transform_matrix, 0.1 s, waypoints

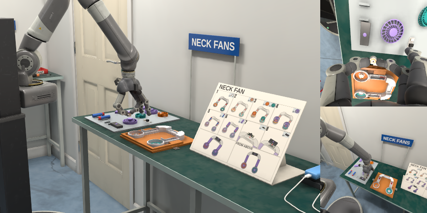R 365 -334 878, 0 1 -100, 98 -18 0, 14, tips 0 -21 158, 30 94 176, 0 16 160, -30 94 176. Camera -985 -1645 1378, 75 62 -24, 64 -77 1
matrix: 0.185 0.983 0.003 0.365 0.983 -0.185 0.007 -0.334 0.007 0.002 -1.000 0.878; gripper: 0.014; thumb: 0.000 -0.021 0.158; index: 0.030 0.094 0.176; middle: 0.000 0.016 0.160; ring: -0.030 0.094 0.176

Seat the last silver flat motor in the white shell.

matrix: 0.608 0.794 -0.002 0.334 0.794 -0.608 -0.002 -0.410 -0.003 -0.001 -1.000 0.878; gripper: 0.000; thumb: 0.000 -0.011 0.153; middle: 0.000 0.002 0.152
